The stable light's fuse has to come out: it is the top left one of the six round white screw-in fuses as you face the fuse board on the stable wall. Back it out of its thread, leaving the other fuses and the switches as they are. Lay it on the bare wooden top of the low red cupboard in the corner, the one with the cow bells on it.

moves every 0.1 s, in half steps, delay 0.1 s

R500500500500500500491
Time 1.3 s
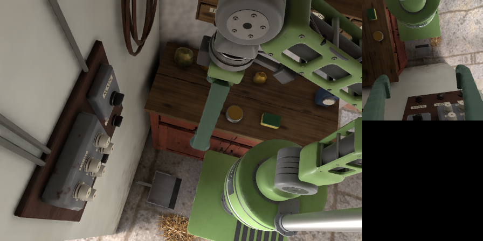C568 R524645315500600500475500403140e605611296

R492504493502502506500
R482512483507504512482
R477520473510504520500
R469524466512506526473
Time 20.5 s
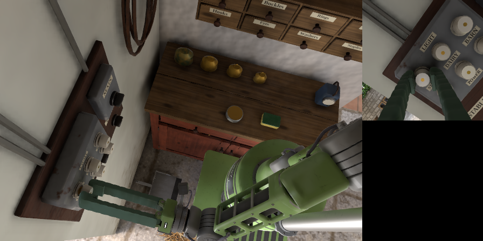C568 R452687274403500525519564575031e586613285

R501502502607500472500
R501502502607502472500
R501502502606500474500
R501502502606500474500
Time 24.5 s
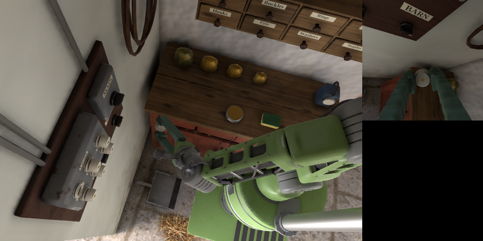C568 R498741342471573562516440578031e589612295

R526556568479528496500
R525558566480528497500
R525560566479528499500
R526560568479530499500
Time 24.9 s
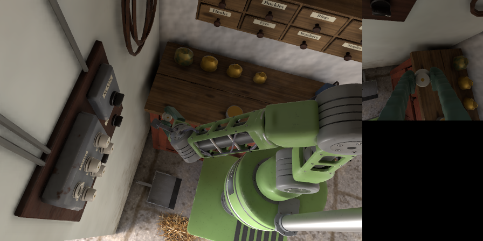C568 R504754357486583553532453582031e580614301

R529560571482530499500
R528564569482528499500
R526566571481528502500
R527568572481530502500
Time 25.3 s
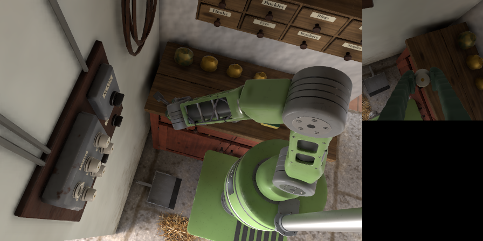C568 R510768373497591541551466579031e569619313

R529568571484530502500
R528570569484530502500
R526572568484530502500
R525574569485530504500
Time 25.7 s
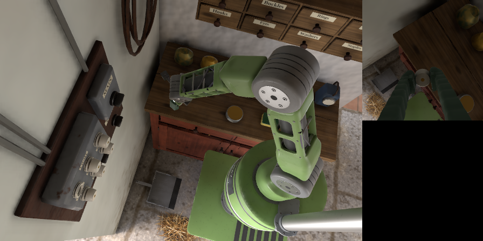C568 R516784388504596527569478569031e559628331

R525578566486528505500
R524578562486528505500
R523580560486530505500
R522582559486530505500
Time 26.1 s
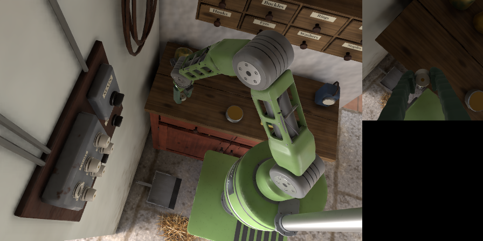C568 R521802402505599514583488554031e555641350

R522586556488528507500
R522586551489526508500
R517586542490522507500
R513584533492518506500
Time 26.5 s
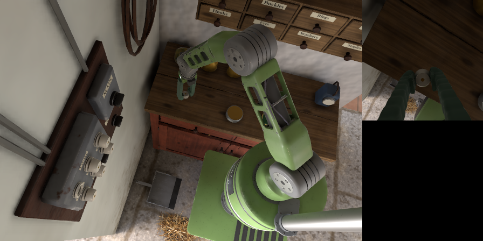C568 R525818412503600504592496539031e555653364

R508578524496514505500
R505568516500508503500
R503554508501504502500
R501544502
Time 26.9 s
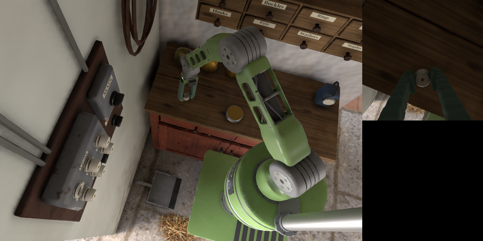C568 R527836417500600500595500530031e554671376

R500532500
R500524500
R500518500
R500514500
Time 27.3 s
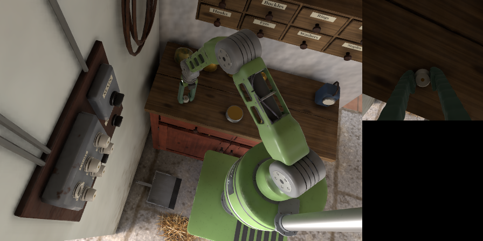C568 R527842417500600500595500530031e553675377

hold
hold
R500508500499500498519
hold
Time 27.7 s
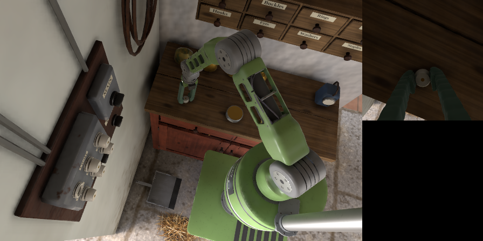C568 R527842417500600500595500530031e553675377

hold
hold
hold
hold
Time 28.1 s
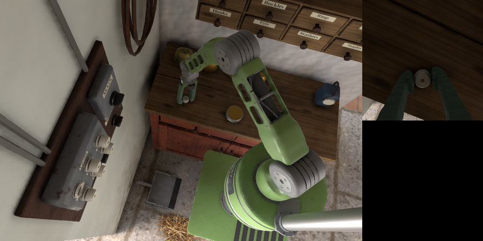C568 R527843417500600500595500530048e552676378

hold
hold
R499486498500500500509
R500462497
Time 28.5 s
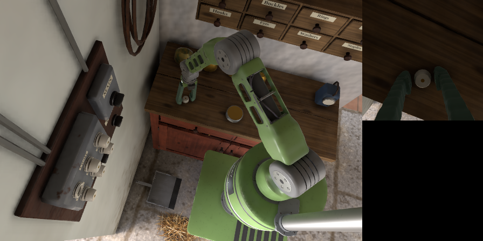C568 R527842417500600500595500530050e553675377

R502436496500500500524
R505420494
R509414488500500500536
R511416484
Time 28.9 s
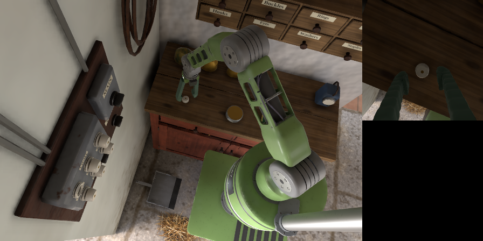C568 R528826416500600501595500530070e556661372

R512426483
R512440483
R510460487
R505482494
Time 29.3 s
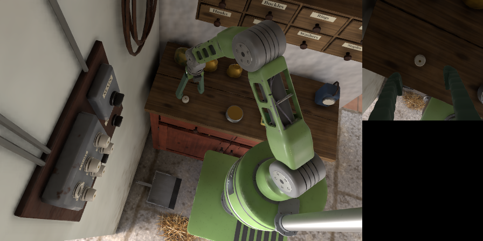C568 R531812412500600501595500530090e561650365

hold
hold
hold
R500500500
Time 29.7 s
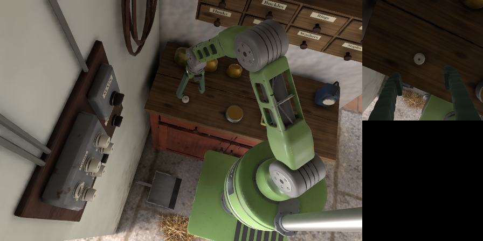C568 R531812412500600500595500530090e561650365

hold
hold
hold
hold
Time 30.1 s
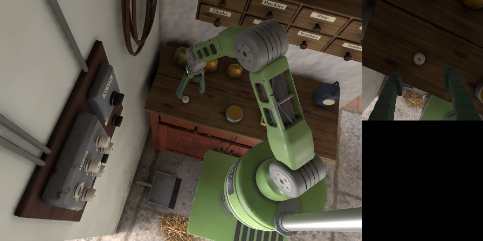C568 R531812412500600500595500530090e561650365

hold
hold
hold
hold
